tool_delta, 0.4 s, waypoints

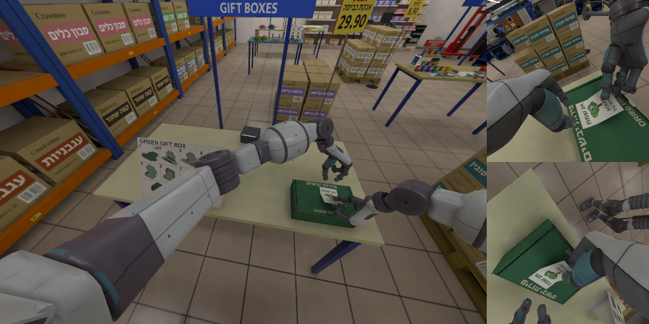R 389 597 363, -32 51 80, -22 78 -58, 0, tips 22 49 153, 24 77 155, 9 55 93. L 406 577 477, -2 99 -17, -99 1 16, 13, tips 21 -35 154, 23 -81 155, 9 -54 92. Base. Head 8 45. Camera 1499, 0 71 71, 100 0 0

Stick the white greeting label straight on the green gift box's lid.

R498492500499498498501t502517493i503481493m500499497 L500500500500500500499t500500500i500500500m500500500 B500500500
